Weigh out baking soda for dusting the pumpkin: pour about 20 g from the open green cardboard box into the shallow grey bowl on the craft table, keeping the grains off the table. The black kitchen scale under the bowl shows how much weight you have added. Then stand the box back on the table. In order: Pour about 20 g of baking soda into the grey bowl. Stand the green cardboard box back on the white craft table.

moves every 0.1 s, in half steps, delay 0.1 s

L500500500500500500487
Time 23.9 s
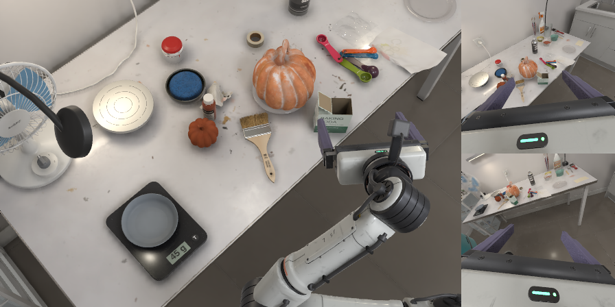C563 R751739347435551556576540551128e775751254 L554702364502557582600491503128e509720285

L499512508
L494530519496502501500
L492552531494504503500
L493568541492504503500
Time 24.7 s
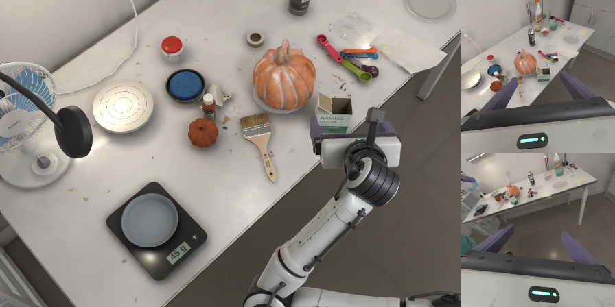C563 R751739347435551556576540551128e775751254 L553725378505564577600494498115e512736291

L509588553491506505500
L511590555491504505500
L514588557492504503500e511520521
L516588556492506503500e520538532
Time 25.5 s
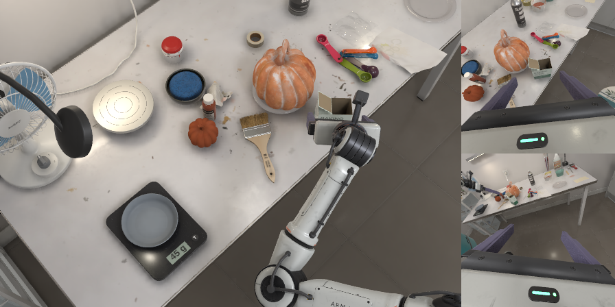C563 R751739347435551556576540551128e775751254 L559765402507575566599499490115e519748299

L513558537494504503500e526528527
L510544529
L506524517498502500500
L503510506
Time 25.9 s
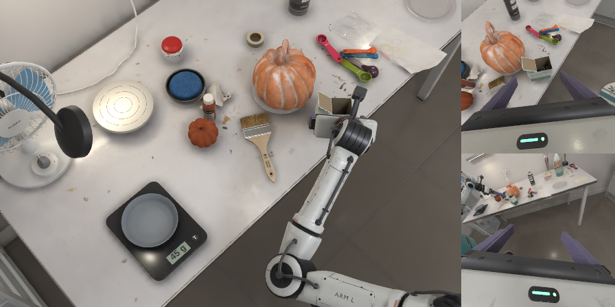C563 R751739347435551556576540551128e775751254 L562777410508578562599500487115e525754306

hold
hold
L500502502
L503514508500498500500
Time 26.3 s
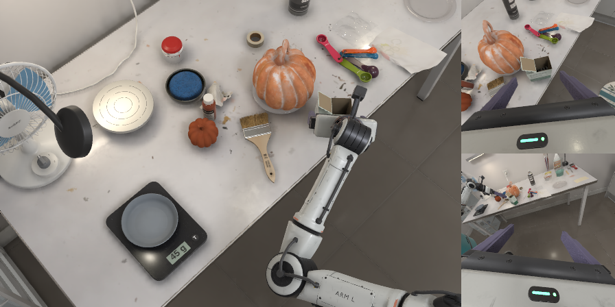C563 R751739347435551556576540551128e775751254 L562777410508578562599500487115e525754306

L506528515500494500500
L507542525500492500500
L507550533502490500500
L507558539502492500500
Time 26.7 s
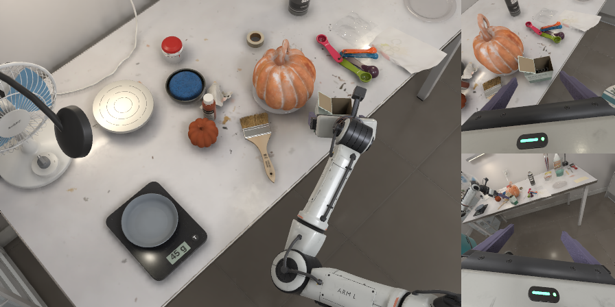C563 R751739347435551556576540551128e775751254 L563784414505578562600500491115e528757308

L506560544500496500500
L503552540500498500500
L503544534
L501534526
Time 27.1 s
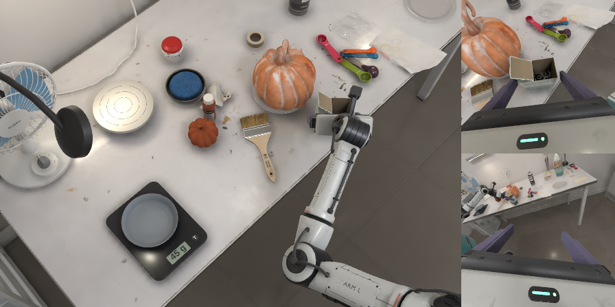C563 R751739347435551556576540551128e775751254 L564795422504578562600500495115e534761313

L500522518
L501510510
hold
hold
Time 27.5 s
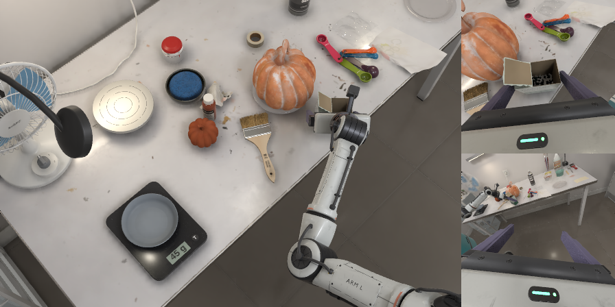C563 R751739347435551556576540551128e775751254 L564801427503578563600500495115e537763315

hold
L498500500500500500467
hold
hold
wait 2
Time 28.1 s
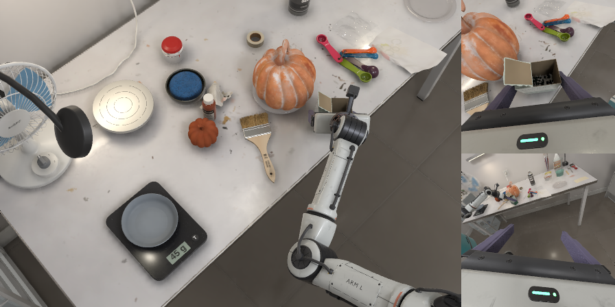C563 R751739347435551556576540551128e775751254 L564801427503578563600500495092e537763315

hold
L500492500
L500478500500500500495
L500462500e501494508
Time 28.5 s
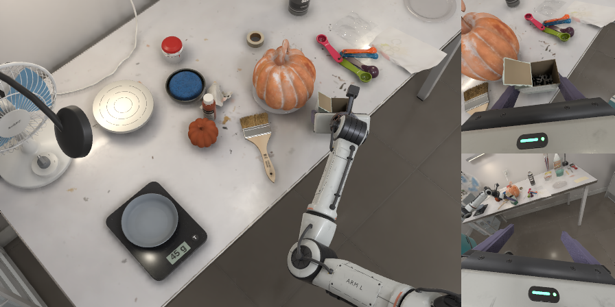C563 R751739347435551556576540551128e775751254 L564800427503578563600500495086e537763315

L500452500
L502452500
L500462500
L500476500
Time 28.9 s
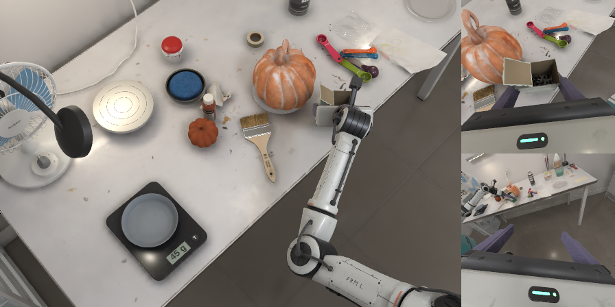C563 R751739347435551556576540551128e775751254 L564791427503578563600500495086e537760317

hold
hold
hold
hold
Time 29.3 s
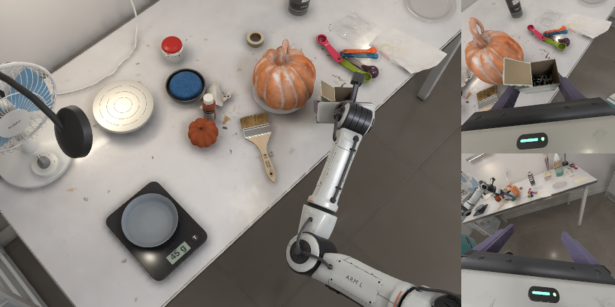C563 R751739347435551556576540551128e775751254 L564788427503578563600500495086e536759318

hold
L486490484499498504500
L469480466497496510500
L449474452496496515500
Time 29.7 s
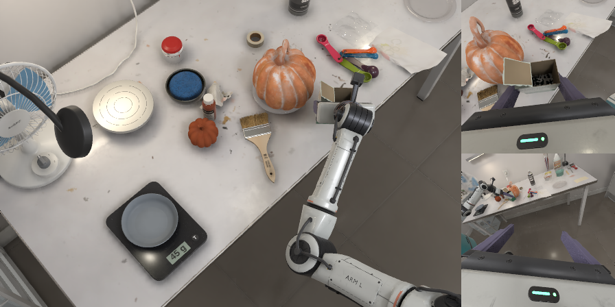C563 R751739347435551556576541551128e775751254 L563788425502578562600501495086e535759317

L436472444494496517500
L425474437492494519500
L417478435491494521500
L411480435491494521500e457466451
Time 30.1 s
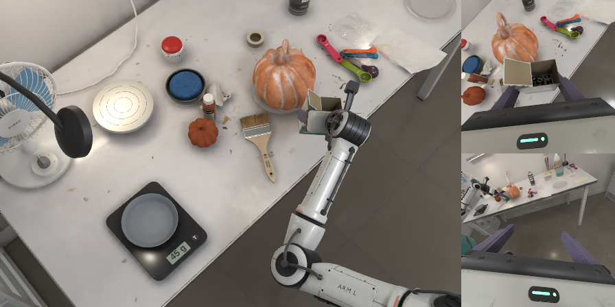C563 R751739347435551556576540551128e775751254 L550782413490580559599514499086e526753309

L407484436491494521500
L405488438491496521500
L405490440489496522500
L405492440489496522500
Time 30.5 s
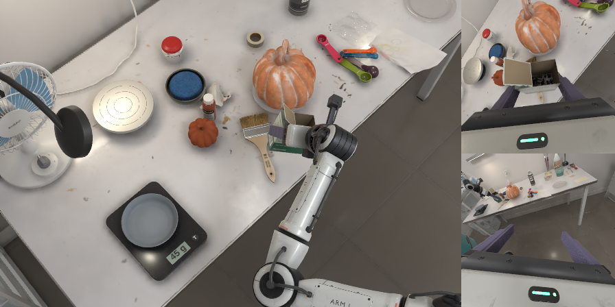C563 R751739347435551556576541551128e775751254 L529778400474580554595530501086e517744297

L403494440489498522500
L403494442491500521500
L406492444491502521500
L408490444489502522500
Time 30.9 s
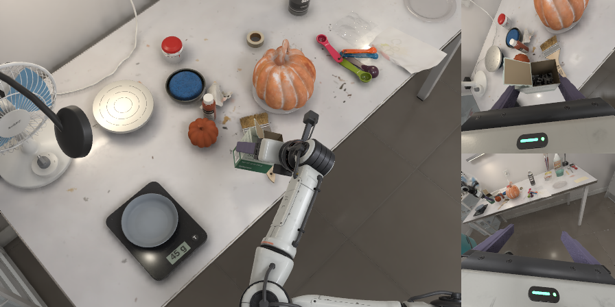C563 R751739347435551556576540551128e775751254 L508777387460579547589545499086e509723284

L406490444489502522500
L401494443489504522500
L400494445489504522500
L401494451491506521500
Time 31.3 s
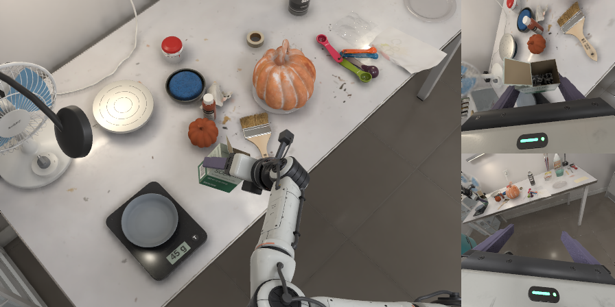C563 R751739347435551556576540551128e775751254 L487776375449575542581559493086e512695278

L401498453491508521500
L399500455489508522500
L399502457489508522500e509480507
L398504461491510523500e511478523
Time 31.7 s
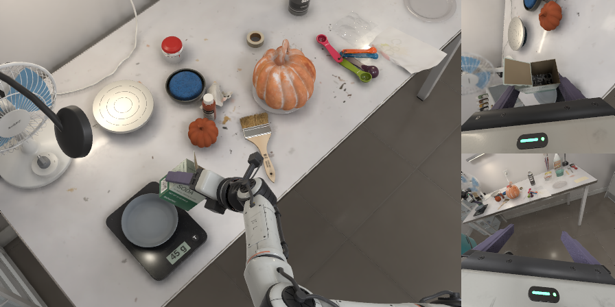C563 R751739347435551556576540551128e775751254 L465776364440569540570570483086e515687275

L398504463491510523500e508486529
L399504467491512521500e499504524
L397506469493512521500e487528508
L397508471493512523500e479550491
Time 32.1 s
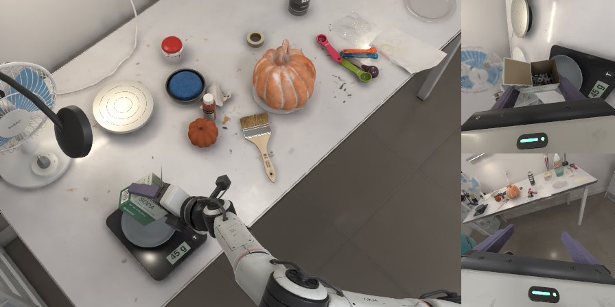C563 R751739347435551556576540551128e775751254 L442777356433562541555579473086e516685280

L402508475493512525500
L427506486495514525500
L457506498496516527500
L483506508498518529500
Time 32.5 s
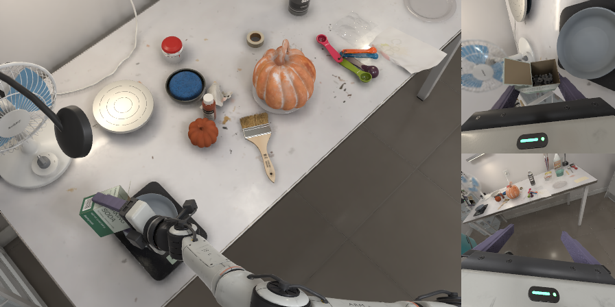C563 R751739347435551556576541551128e775751254 L422778351428552546538585463086e512697277

L500506514498516529500
L508504515499514526500
L510504513499512522500
L507504509500510518500
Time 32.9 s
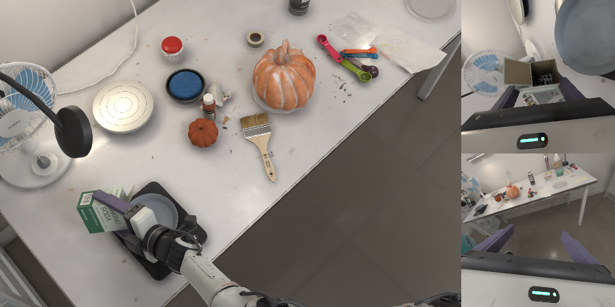C563 R751739347435551556576541551128e775751254 L421780353424537554515590458086e510706274

L507504507500506514500
hold
L502500502500502502500
L500498500
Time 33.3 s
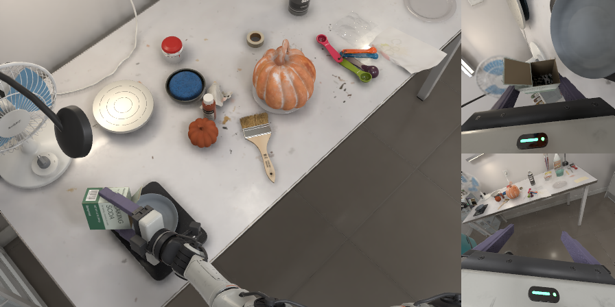C563 R751739347435551556576540551128e775751254 L422781355424530558503590457086e509709275

hold
hold
hold
hold
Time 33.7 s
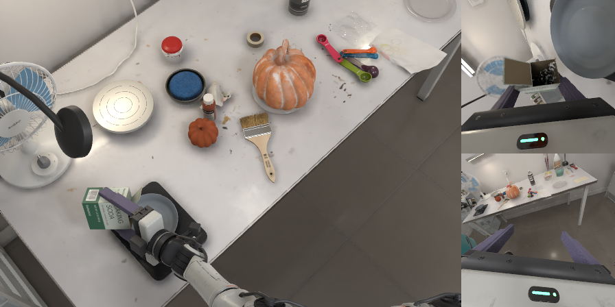C563 R751739347435551556576540551128e775751254 L422781355424529558503591458086e509709275

hold
hold
hold
hold
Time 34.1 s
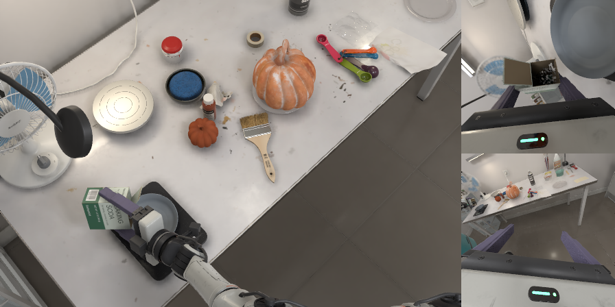C563 R751739347435551556576540551128e775751254 L422781355424529558503591458086e509709275

hold
hold
hold
hold
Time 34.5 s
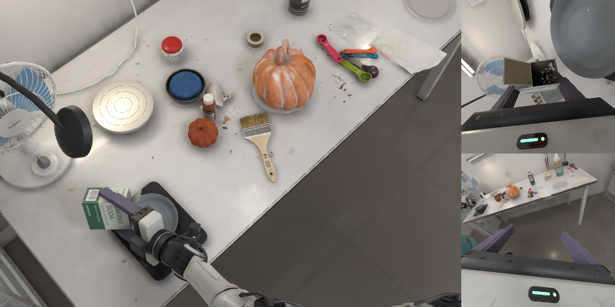C563 R751739347435551556576540551128e775751254 L422781355424529558503591458086e509709275

hold
L542502500499502508500
L571502501500504514500
L516500500501500504500
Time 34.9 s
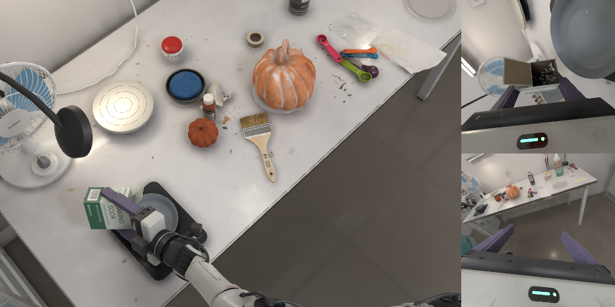C563 R751739347435551556576540551128e775751254 L425781355424528559500591458086e509708274

L445496499501496490500
L445496499
hold
hold
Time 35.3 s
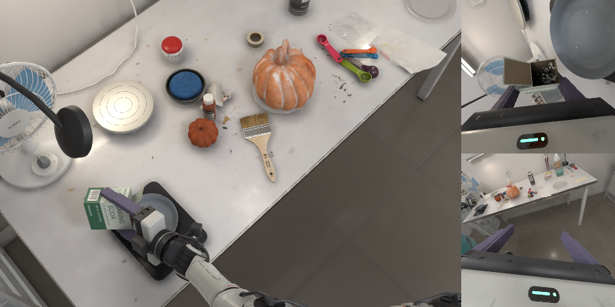C563 R751739347435551556576540551128e775751254 L422781355424529558502591458086e509709275

hold
hold
hold
hold
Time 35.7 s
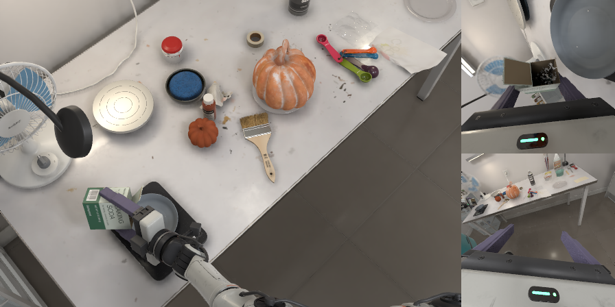C563 R751739347435551556576540551128e775751254 L422781355424529558502591458086e509709275

L540500501499504510500
L571502503500508518500
L518502502501502508500
L454498500501498494500
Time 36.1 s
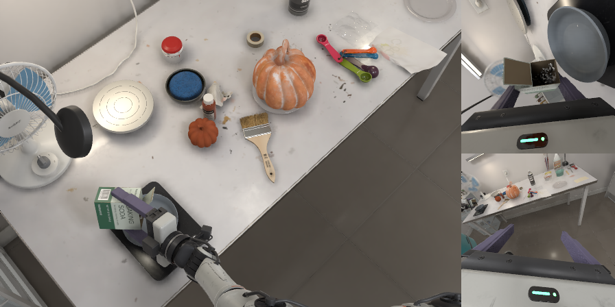C563 R751739347435551556576540551128e775751254 L430781355424524560495590458086e509707274

L488496500500502502500
L548496500500504514500
L514500500501500506500
L446502501499496492500
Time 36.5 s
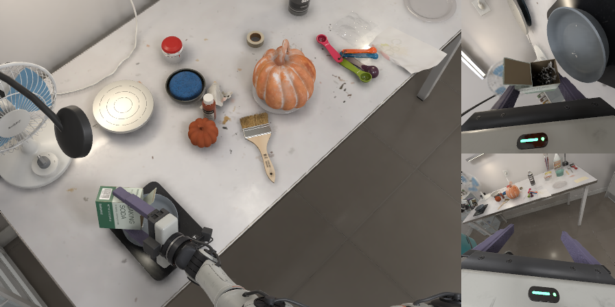C563 R751739347435551556576540551128e775751254 L431781355424521561492590458086e509708275

L446502501499498490500
L482500498
hold
hold
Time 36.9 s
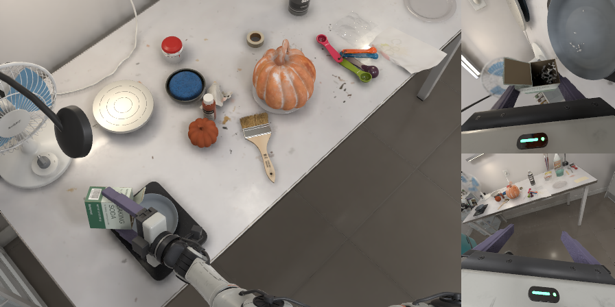C563 R751739347435551556576540551128e775751254 L423781355424525560497590458086e509710276

hold
hold
L500498500
hold
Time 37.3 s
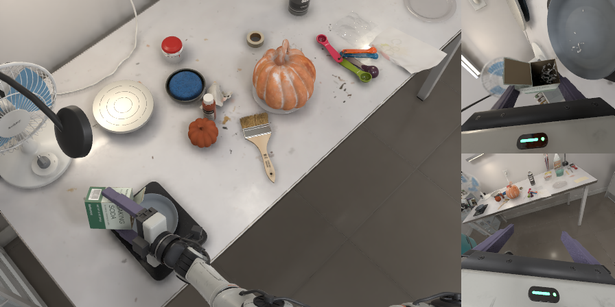C563 R751739347435551556576540551128e775751254 L423781355424525560497590458086e509710276

L506498501500500502500
L542496500501502510500
L566494499502506516500e500492488
L514498500501502504500
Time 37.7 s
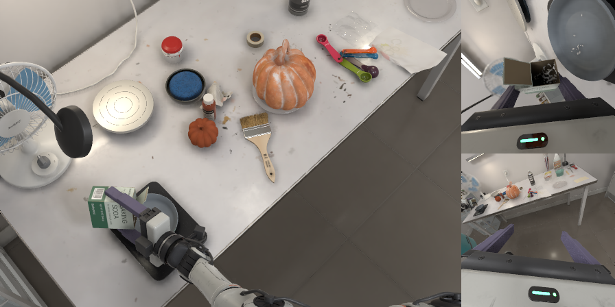C563 R751739347435551556576540551128e775751254 L427781355424523560494590458086e509709275

L454502502501498492500
L488500500500500500500
L546494500500504512500
L512496498501500504500
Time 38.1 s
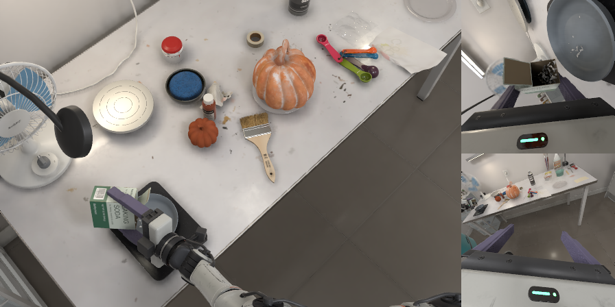C563 R751739347435551556576540551128e775751254 L427781355424521561492591458086e509710275

L445504499501496490500
L446506501
L482502500
hold
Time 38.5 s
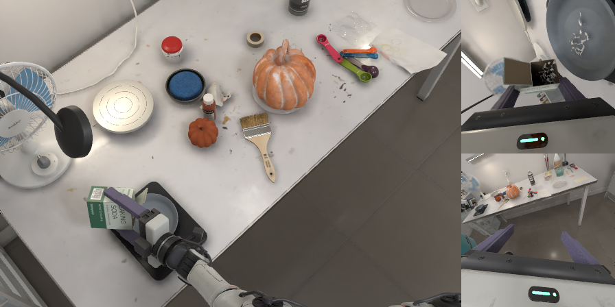C563 R751739347435551556576540551128e775751254 L423782355424523561494591458086e509711276

hold
hold
hold
hold
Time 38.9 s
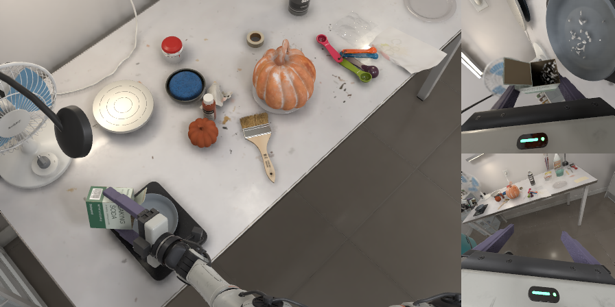C563 R751739347435551556576540551128e775751254 L423781355424523561494591458086e509712276

hold
L542494500499502508500
L570490499500504514500
L516496500501502504500
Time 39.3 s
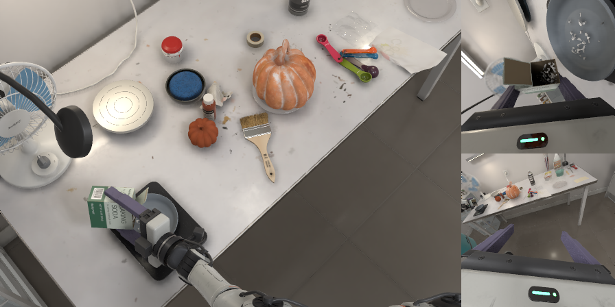C563 R751739347435551556576540551128e775751254 L426781355424521561491590458086e509710275

L446504501501498492500
L446506501501498490500
L482502500499498496500
hold
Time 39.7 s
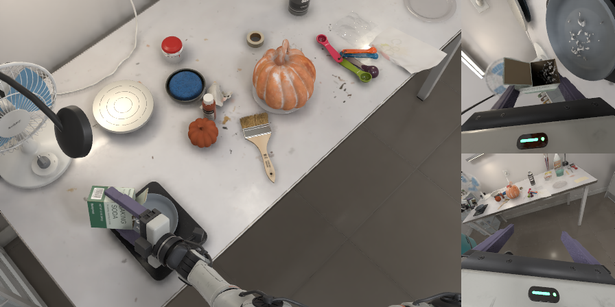C563 R751739347435551556576540551128e775751254 L423781355424522561493591458086e509711276

hold
hold
hold
hold
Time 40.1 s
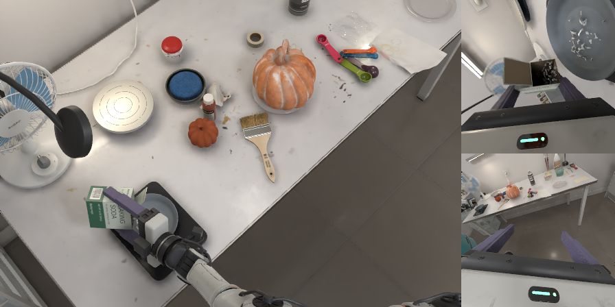C563 R751739347435551556576540551128e775751254 L423781355424522560493590458086e509711276

hold
L540496499501502506500
L568494499501504510500
L514498498500500500500
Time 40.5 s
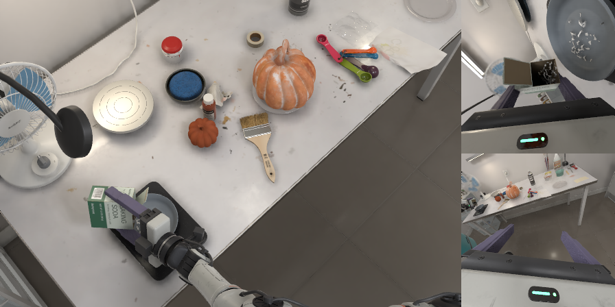C563 R751739347435551556576540551128e775751254 L426781355424521561491590458086e509710275

L446504501499496490500
L446504501499498490500
hold
hold
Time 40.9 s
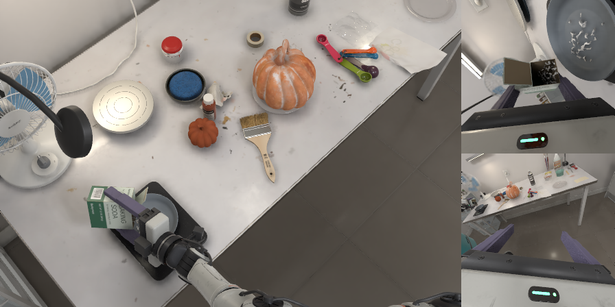C563 R751739347435551556576540551128e775751254 L423782355424524560495590458086e509711276

L500500500
hold
hold
hold
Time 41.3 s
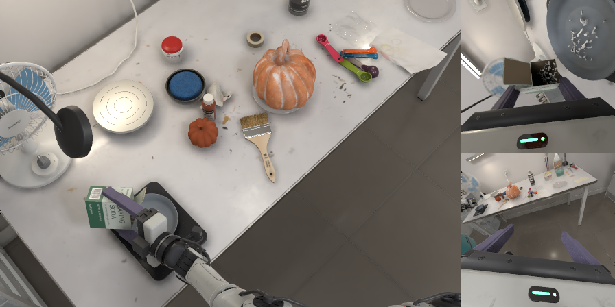C563 R751739347435551556576540551128e775751254 L423781355424524560495590458086e509711276

L540498499501500504500
L566496497
L512496496500498498500
L443496500501496490500
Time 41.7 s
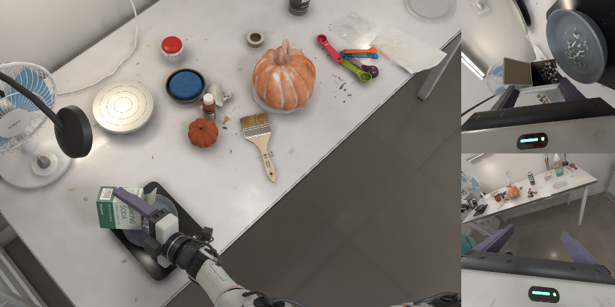C563 R751739347435551556576540551128e775751254 L430781355423523560494590458086e509708275

L446500501501498490500
L482500500
hold
hold
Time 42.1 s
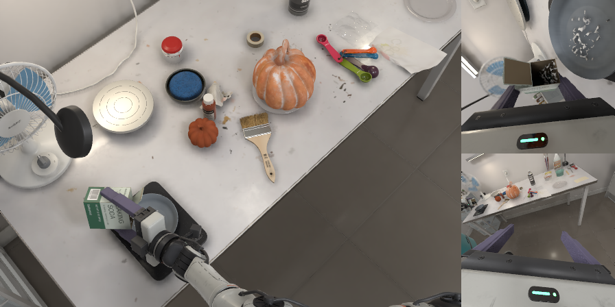C563 R751739347435551556576540551128e775751254 L422781355424527559499591458086e509710275

hold
hold
hold
hold
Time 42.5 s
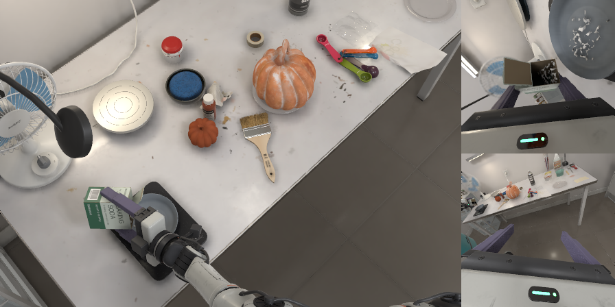C563 R751739347435551556576540551128e775751254 L422781355424527559499591458086e509710275

hold
hold
hold
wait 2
L496496497501494490500
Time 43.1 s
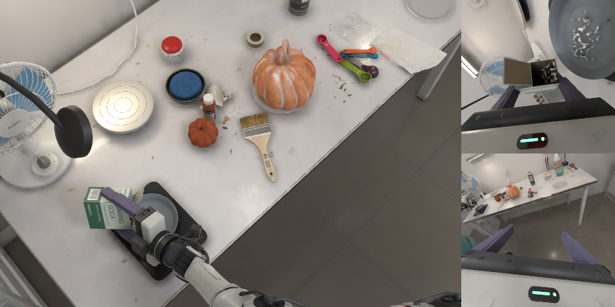C563 R751739347435551556576540551128e775751254 L422781355424527559499591458086e509710275

L491492491499490480500
L490490487501486474500
L492492485502484469500
L492492485502482469500
